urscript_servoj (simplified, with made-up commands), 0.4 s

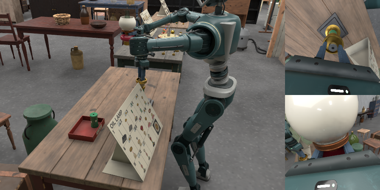R joints 96 28 -126 54 -139 -58 -118, 657 -81 400, 27 96 -1, 96 -27 1, 53. L joints 91 47 -106 116 -97 76 -57, 398 179 215, 1 1 -100, -80 60 -1, 36. Torso joints 444. Base. Camera -212 1355 805, 40 -78 -48, -89 -46 1
right: servoj([1.6712, 0.4814, -2.2075, 0.9505, -2.4327, -1.0060, -2.0672])
right: rq_move(132)
left: servoj([1.5922, 0.8218, -1.8516, 2.0247, -1.6896, 1.3275, -0.9964])
left: rq_move(172)
set_torso([0.444])
set_base([0.000, 0.000, 0.0000])

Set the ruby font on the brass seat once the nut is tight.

right: servoj([1.6739, 0.4842, -2.2067, 0.9561, -2.4318, -1.0040, -2.0689])
right: rq_move(139)
left: servoj([1.5701, 0.8295, -1.8236, 2.0229, -1.6926, 1.3417, -0.0412])
